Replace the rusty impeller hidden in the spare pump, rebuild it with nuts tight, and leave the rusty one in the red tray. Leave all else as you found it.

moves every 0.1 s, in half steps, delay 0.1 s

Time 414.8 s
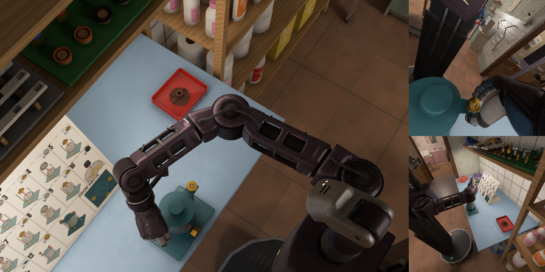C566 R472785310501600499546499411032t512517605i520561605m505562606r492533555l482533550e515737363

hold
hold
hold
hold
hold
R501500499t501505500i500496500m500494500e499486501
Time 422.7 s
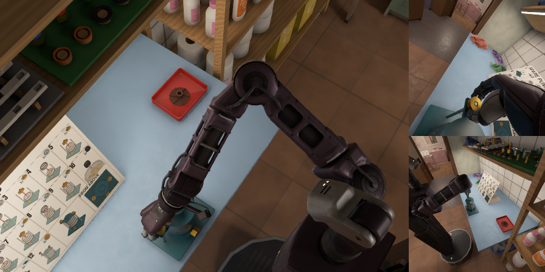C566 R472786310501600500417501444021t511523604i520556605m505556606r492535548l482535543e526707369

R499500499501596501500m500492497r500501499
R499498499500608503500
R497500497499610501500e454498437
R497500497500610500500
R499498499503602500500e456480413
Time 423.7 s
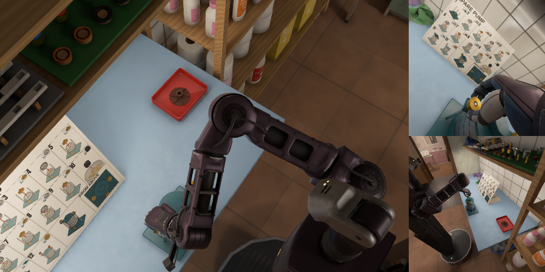C566 R472786310499600500421499561021t511522605i520555605m505555606r492535547l482535543e513712352

hold
R500498497500498500500t501508498i499497499m500497499
R500498497500490500500t499500500i500499500m500501500r501499500
R500498497500454497500t499498500i500502500m500502500e516508539
R500500497500416497500t500496500i500504500m500504500
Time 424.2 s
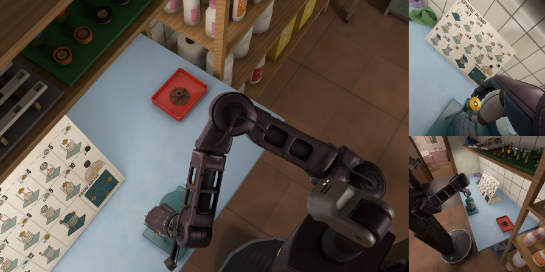C566 R472786310500600500417499556023t512521605i520556605m505557606r492536547l482535543e514712353

R501500499500396500500t500495500i500506500m500505500r500500501l500500501
R503500500500392500500i500504500r500499503l500498504
R503500500500392500500t501499500r500499506l500499503e545492556
R503500500499394499500m500500499
R501500499499412499500l501499502
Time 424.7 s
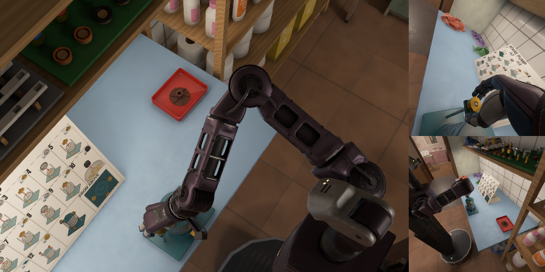C566 R473786310500600501405501469033t512516605i520561605m505562606r492534551l482533546e524713369

R499498499497432500500r500499502l501498503
R497498497499444501500r499500502e503496500
R496498498500446500500
R499500499500436500500r500500501l500501501
R500500500500424500500r500500501
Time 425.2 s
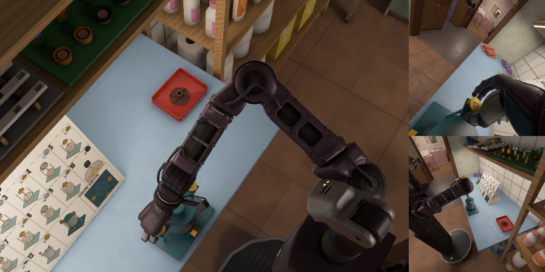C566 R472786310500600501438501421032t513517605i520561605m505561605r491534555l483532549e526711371

R501500499500416500500
R502500496500404500500l500500501e471574480
R500500494500396500500l500500501
R500500494500390500500
R500500497500406500500
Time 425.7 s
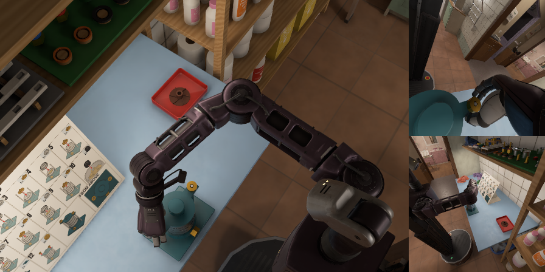C566 R472786310500600500515500401032t513517605i520561605m505561605r492534556l482532550e521733371

R500500497501446499500
hold
Re497460494
Re499460499
hold
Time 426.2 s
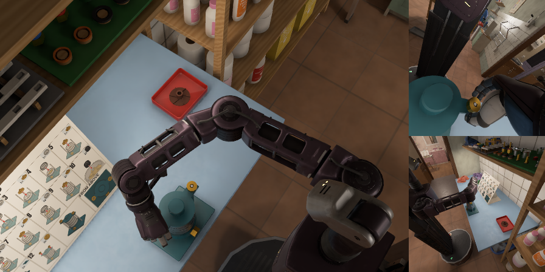C566 R472786310500600500547500412032t513517605i520561605m505561605r492534556l482533550e515737362

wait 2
Re500470500
Re501480501
Rt500506500i500496500m500496500
hold
Ri500496500m500496500
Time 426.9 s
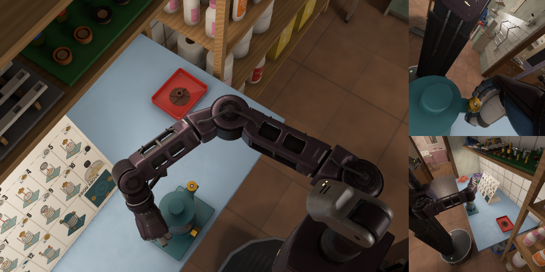C566 R472786310500600500547500412030t513518605i520561605m505561605r492534556l482533550e515736362

Rt500500499i500495500m500496500
R501498499500502500500m500496500
R503498497500504500500t500502499i499500500m500501500
R501500499500508500500t501511498i499498499m500498499r500500499l500500499
R500500500501542501500t501519496i499494498m500495498r500500497l500500498
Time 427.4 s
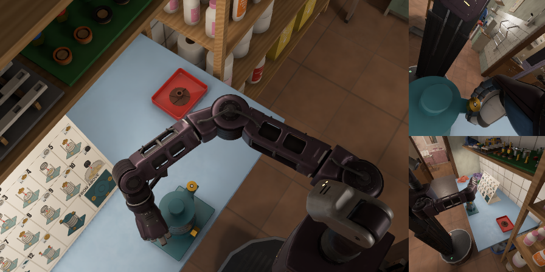C566 R472786310500600500546500411024t513519604i520556606m505556605r492534556l482533550e515736362

R501500499501580501500t502522493i499490497m500491496l501500498
R503498497500604503500l501501498e550466565
R502498496499608501500i498489497m499490497r500500498l501501498
R502498496499598501500m499490497r500500498e538424530
R502498496499586501500t504520494r500500498l500500498
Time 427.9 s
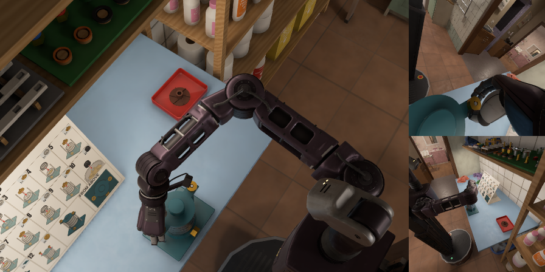C566 R472786310500600501481501402020t512523604i520556605m505556605r492534553l483533547e524729374

R499498496499578501500
R500498497499568501500r500500498l500500498
R502500496499556499500e496438466
R502500496499552499500e499500501
R500500497499558499500r500501498l500501499e497548524
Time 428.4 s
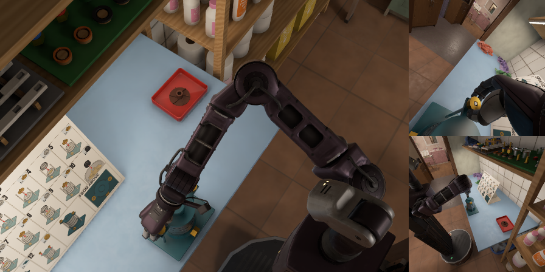C566 R472786310500600501426501433020t512523604i520556605m505556605r492534550l482533545e526706368

R500500497500578500500e489562518
R500498497501598501500
R500498497500608503500e461526463
R500498497500610503500m500490496r500501499l500501499e453492432
R499498499501612501500
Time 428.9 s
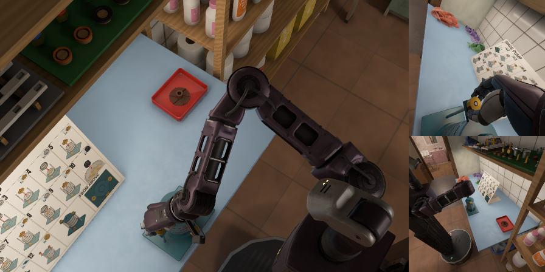C566 R472786310500600500400500497020t511523604i520556605m505556605r492535548l482534544e522716368

R499498499503606500500e455476408
R500498500500568500500t507520493e475476436
R500498500501530501500
Rt510520493r499501500
R501498501501502499500
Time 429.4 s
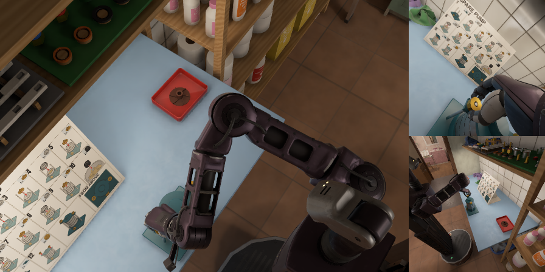C566 R472786310499600500420499561020t509523604i520555605m505556605r492536547l482535543e514712352

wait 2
Rt505511498i499495499m500495498
R501498499500500500500t499500500i500500501m500500501
Rt500498500i500502500m500502500
R501494499t500496500i500504500m500504500
R503474500500502500500t502493500i500507499m500507499r500500501l500500501
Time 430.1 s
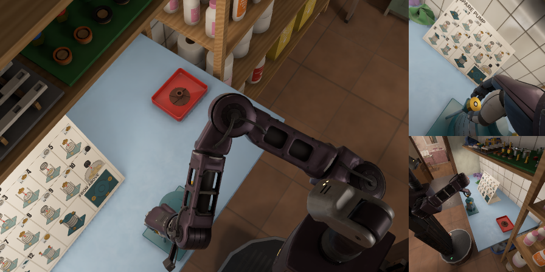C566 R472786310500600500420500561023t509521604i521556606m505557606r491536547l482535543e513712352

R504456502500498500500t502494500i499507500r501497503l500498504e515466505
R507458505500486500500t502497500i499504500m500503500r500499503l500499503e522474521
R508474506500472500500r500499505l501498504e522494537
R507486510500464500500r500500504l500500503e524504548
R508492512500460500500t501500500r500499504e526502544
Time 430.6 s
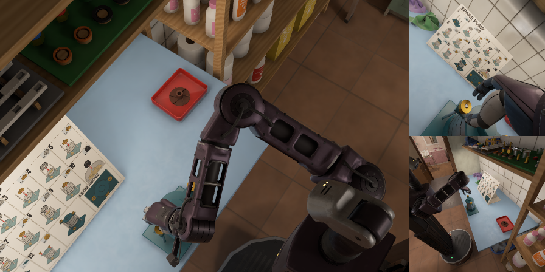C566 R473778311500600500415499553036t512515604i520564606m505564605r491535551l482534546e517707356

R509496513500460500500l500500501
R511498512500460500500l501500501
R511498512500460500500r500500501
R511498512500460500500
R511498512500460500500l500499501
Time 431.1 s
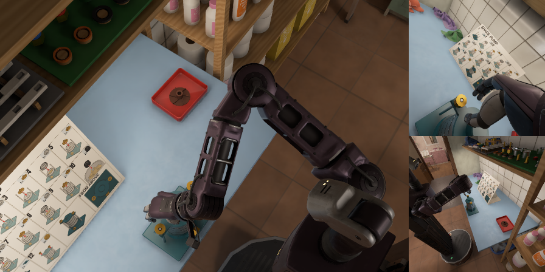C566 R475777314499600500402499520036t513515604i520564606m505563605r491534555l482534549e525708368

R509500513500460500500
R511500512501460499500e532500533
R511498512500460497500e533494527
R509498510499458499500e533492524
R508498512500460500500e530494521
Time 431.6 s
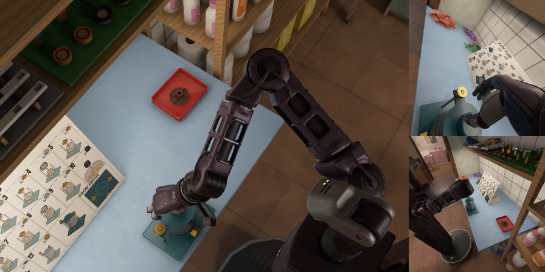C566 R478776318500600501401500484036t513515604i520564606m505563605r492534555l482533550e533708377

R509498510500460500500
R511498512500460500500
R509498513500460500500
R509498513500460500500
R509498510500458500500
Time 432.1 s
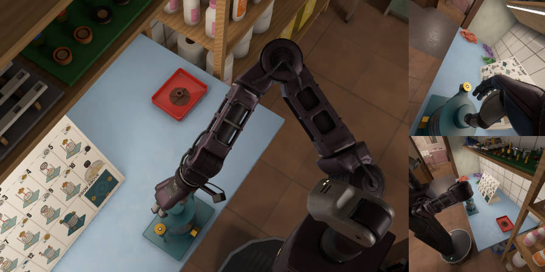C566 R481776322500600500413500450036t513515604i520564606m505563605r492534555l482533550e540707381

R509500510500458500500
R509500510500458500500
R511500512501460499500
R511498512501458499500
R509498510500458500500
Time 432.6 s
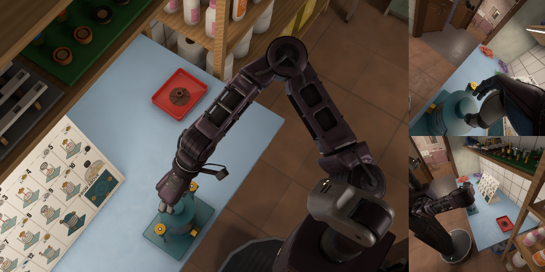C566 R483776325500600500436500423036t513515604i520564606m505563605r492534555l482533550e544713386

R509498510500458500500
R509500510500460500500
R511500512500460500500
R511500512500460500500e490520498
R511498512501458499500
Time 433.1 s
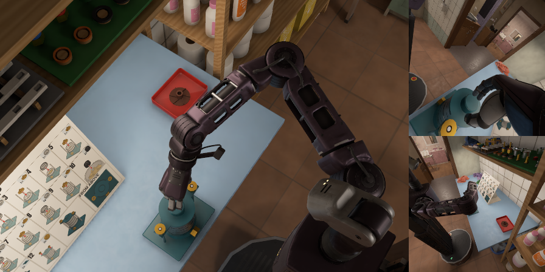C566 R486776329500600500468500405036t513515604i520564606m505563605r492534555l482533550e544724389

R511498512503460500500
R509502513500460500500e490508495
R509502513500460500500e489504494
R511502512500458500500e484504491
R509502510501458499500e481496488
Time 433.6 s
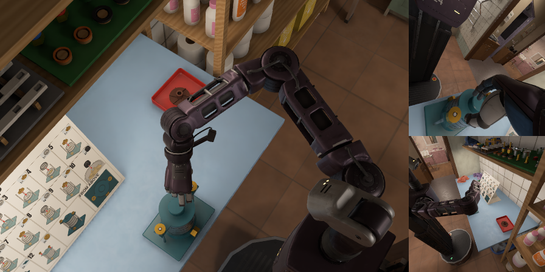C566 R488776333500600500504500400036t513515604i520564606m505563605r492534555l482533550e542726388

R509504510501460499500e482484486
R509506510503460500500e482472483
R509506510500462500500e482476483
R508506509500464500500e482480483
R507506505501470499500e484486485
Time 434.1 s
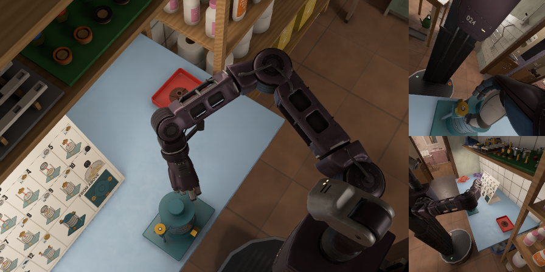C566 R491777336500600500539500408036t513515604i520564606m505563605r492534555l482533550e537723384

R506504503501478499500e486490488
R503502500500488500500
hold
hold
R500510497e497498497
